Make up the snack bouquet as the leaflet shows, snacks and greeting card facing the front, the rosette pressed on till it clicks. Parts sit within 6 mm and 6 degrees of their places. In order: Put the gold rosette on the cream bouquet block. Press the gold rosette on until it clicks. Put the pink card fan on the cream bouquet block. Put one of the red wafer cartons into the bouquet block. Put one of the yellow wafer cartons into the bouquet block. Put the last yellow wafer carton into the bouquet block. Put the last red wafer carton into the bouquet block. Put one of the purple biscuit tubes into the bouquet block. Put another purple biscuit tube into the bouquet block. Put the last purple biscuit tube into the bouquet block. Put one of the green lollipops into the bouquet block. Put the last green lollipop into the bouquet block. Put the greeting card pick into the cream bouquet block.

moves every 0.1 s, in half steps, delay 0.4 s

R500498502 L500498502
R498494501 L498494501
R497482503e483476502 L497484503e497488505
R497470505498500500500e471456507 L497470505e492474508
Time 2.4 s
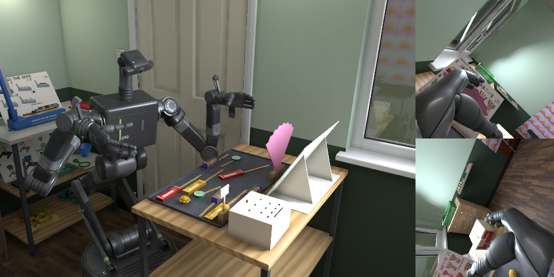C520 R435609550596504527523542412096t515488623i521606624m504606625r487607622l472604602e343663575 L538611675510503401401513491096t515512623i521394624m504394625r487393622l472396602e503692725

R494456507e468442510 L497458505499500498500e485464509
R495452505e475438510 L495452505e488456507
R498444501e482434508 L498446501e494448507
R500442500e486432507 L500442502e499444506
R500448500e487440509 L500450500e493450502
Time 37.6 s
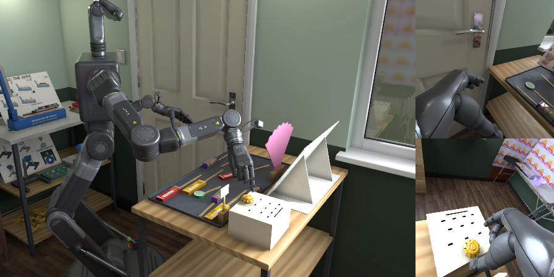C520 R534649548517599503518500402063t515498626i519596627m505557610r490540566l479539559e448612545 L468659733553571452426510434096t515512623i521394624m504394625r487393622l472396602e351655728

hold
R504496509t500506501i500495501m500494499
R507492520500496498500t500512501i500489501m500488500
R517488539501490494500t500516501i500488501m500488500e511498507
R526480560502486492500t500513500i500488500m500487500
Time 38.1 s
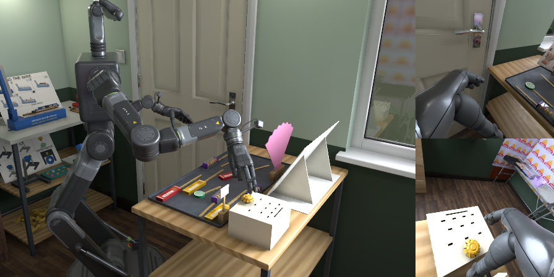C520 R534649548517599503518500402096t515488623i524606624m506605626r490540566l479539559e448612545 L468659733553571452426510434096t515512623i521394624m504394625r487393622l472396602e351655728

R535476581502482490500t500513500i500489500m500488500
R540472593504478491500t500514500i500489500m500488500
R543472598505476489500t500514500i500489500m500488500
R543470600505476489500t500511500i500489500m500488500
R542470602505476487500t500508500i500488500m500489500
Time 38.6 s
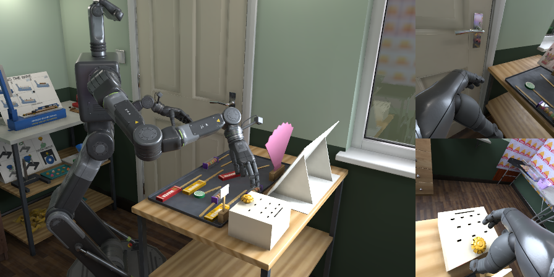C520 R538647555520598505523501403073t515504624i524592626m506592625r490540566l479539559e450613547 L468659733553571452426510434096t515512623i521394624m504394625r487393622l472396602e351655728

R543470600505476487500t500502500i500498500m500499500
R543472600505476489500t500498500i500498500m500499500e534498546
R544472600505476489500t500499500i500498500e535494548
R544470600505476487500t501504499i499495499m500496499r500500499l500500499e533494550
R543472598505476487500t500502500i500497500m500498500r499500500l500500501e532494552
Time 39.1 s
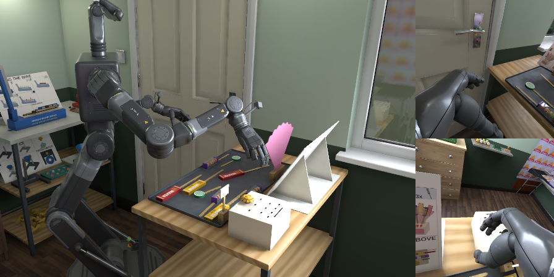C520 R549640580527595514542501409036t515522624i524574626m506573625r490540566l479539559e459615558 L468659733553571453426510434096t515512623i521394624m504394625r487393622l472396602e351655728

R543470598505476489500t500502500i500498500l501500500
R543472598505476489500t500505500i500497500m500498500r500500499l500500499
R543470600505476487500t500501500i500499500m501500500r500500501l501500500
R541472597505476487500i500501500m500499500r500500501l500500501
R540472593505478489500r500500501l500500501
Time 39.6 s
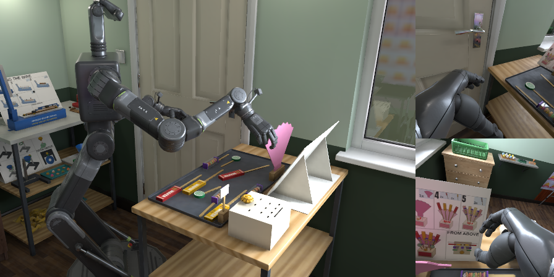C520 R561633606532592524561500421031t515524624i523569625m506570625r490540565l479539559e468614571 L468659733553571452426510433096t515512623i521394624m504394625r487393622l472396602e351655728

R536474586505480489500
R530478570504484491500
R521484549504488493500
R511490528501492496500
hold
